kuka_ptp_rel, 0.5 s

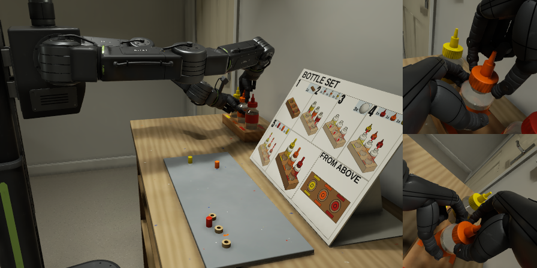R joints 86 13 -76 33 108 -73 -59, 676 -86 125, 0 0 -100, 27 96 0, 19, tips 12 17 104, 13 61 106, 5 37 62, -8 34 56, -18 33 50. L joints 87 -5 -113 66 -150 74 -6, 673 -84 80, 71 -42 -57, -51 -86 0, 43, tips 13 -11 105, 20 -67 105, 5 -67 106, -8 -33 55, -18 -33 50. Torso joints 694. Base. Camera 3 -1088 406, 42 85 -33, 89 -45 0

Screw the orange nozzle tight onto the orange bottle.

R: PTP_REL {A1 -0.49, A2 4.78, A3 -1.79, A4 10.53, A5 -3.13, A6 6.05, A7 12.35}
R: GRIP(0.0)
R: SET_thumb({thumb_x 5.1, thumb_y 37.7, thumb_z -17.9})
R: SET_index({index_x 7.8, index_y -35.7, index_z -19.3})
R: SET_middle({middle_x 1.1, middle_y -0.2, middle_z -3.3})
R: SET_ring({ring_x 0.0, ring_y 0.1, ring_z -3.0})
R: SET_little({little_x 0.8, little_y 0.0, little_z -2.2})
L: GRIP(24.3)
L: SET_thumb({thumb_x 2.9, thumb_y -34.9, thumb_z -13.1})
L: SET_index({index_x -1.8, index_y 16.5, index_z -3.8})
L: SET_middle({middle_x -1.0, middle_y 16.5, middle_z -6.0})
L: SET_ring({ring_x 0.1, ring_y 0.0, ring_z -2.0})
L: SET_little({little_x 0.9, little_y 0.1, little_z -1.8})
